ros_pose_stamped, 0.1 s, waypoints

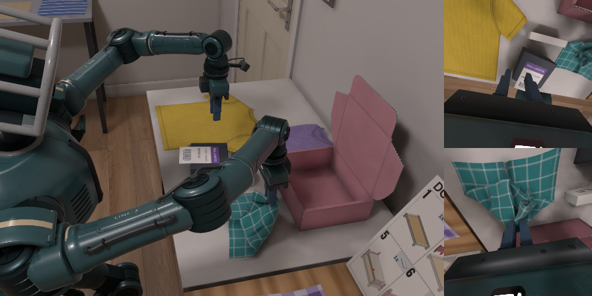R 573 3 81, 7 -1 -100, 0 100 -1, 9. L 487 267 178, -1 0 -100, -1 -100 0, 29. Base. Camera 249 -710 830, 20 76 -61, 97 -23 3
right_pose: {position: {x: 0.5733, y: 0.0027, z: 0.0811}, orientation: {x: -0.001, y: 0.999, z: -0.005, w: 0.037}}
right_gripper: {position: 0.0091}
left_pose: {position: {x: 0.4865, y: 0.2674, z: 0.1776}, orientation: {x: 1.000, y: -0.006, z: -0.003, w: 0.002}}
left_gripper: {position: 0.0288}
base: {forward: 0.0000, left: 0.0000, turn_left: 0.000}

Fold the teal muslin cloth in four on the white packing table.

right_pose: {position: {x: 0.5892, y: 0.0006, z: 0.0590}, orientation: {x: -0.001, y: 0.998, z: -0.005, w: 0.062}}
right_gripper: {position: 0.0002}
left_pose: {position: {x: 0.4863, y: 0.2670, z: 0.1777}, orientation: {x: 1.000, y: -0.006, z: -0.003, w: 0.001}}
base: {forward: 0.0003, left: -0.0003, turn_left: 0.000}
